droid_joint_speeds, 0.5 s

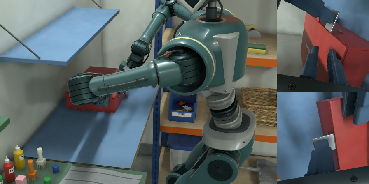R joints 102 37 -122 123 -118 61 -8, 415 -124 89, 33 6 -94, 92 22 34, 0. L joints 78 30 -114 96 -140 -10 -58, 463 -67 99, 20 -92 -34, -6 33 -94, 17. Torso joints 381. Base. Camera -254 1274 799, 36 -83 -42, -92 -40 0

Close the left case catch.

[-0.09, -0.04, -0.07, -0.04, -0.14, -0.05, 0.08, 1.00, 0.00, 0.00, 0.00, 0.00, 0.00, 0.00, 0.00, 0.84, 0.001, 0.000, 0.000, 0.000]
